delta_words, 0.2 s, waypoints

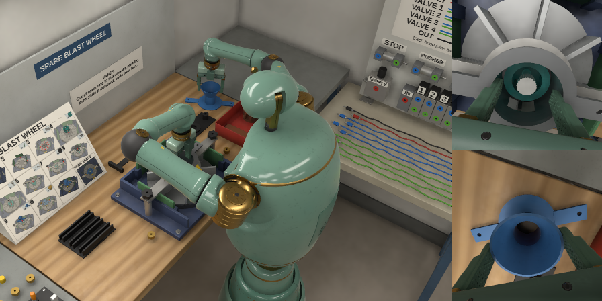R 4 1380 1851, -1 100 0, 100 1 -8, 87. L -89 1326 1346, 0 100 0, 57 0 82, 66. Base. Camera 1438, 3 69 73, 100 -5 0

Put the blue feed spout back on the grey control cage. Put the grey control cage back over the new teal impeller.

R up 1 tipaway 0 close 10 L right 1 down 25 tipaway 0 open 11 B500500500
